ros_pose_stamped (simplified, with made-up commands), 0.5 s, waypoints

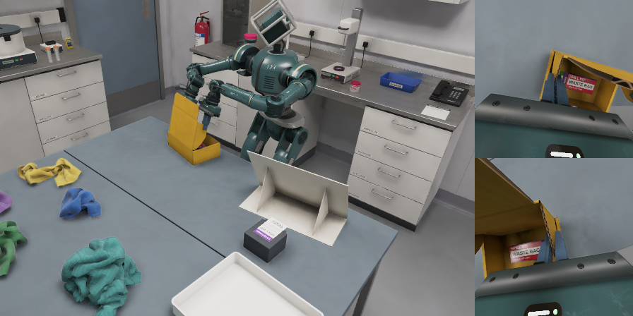R 537 -179 161, 56 -1 -83, -1 -100 0, 7. L 533 46 190, 36 0 -93, 2 -100 1, 2. Base. Camera 1474 1386 1028, -56 -64 -53, -77 64 4
right_pose: {position: {x: 0.5365, y: -0.1787, z: 0.1606}, orientation: {x: 0.955, y: -0.004, z: 0.295, w: 0.004}}
right_gripper: {position: 0.0065}
left_pose: {position: {x: 0.5332, y: 0.0464, z: 0.1903}, orientation: {x: 0.983, y: 0.012, z: 0.181, w: 0.002}}
left_gripper: {position: 0.0021}
base: {forward: 0.0000, left: 0.0000, turn_left: 0.000}

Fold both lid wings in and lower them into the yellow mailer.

right_pose: {position: {x: 0.5249, y: -0.1719, z: 0.1457}, orientation: {x: 0.910, y: -0.049, z: 0.411, w: 0.008}}
right_gripper: {position: 0.0081}
left_pose: {position: {x: 0.5175, y: 0.0388, z: 0.1752}, orientation: {x: 0.966, y: 0.054, z: 0.253, w: 0.008}}
left_gripper: {position: 0.0035}
base: {forward: 0.0000, left: 0.0002, turn_left: 0.000}
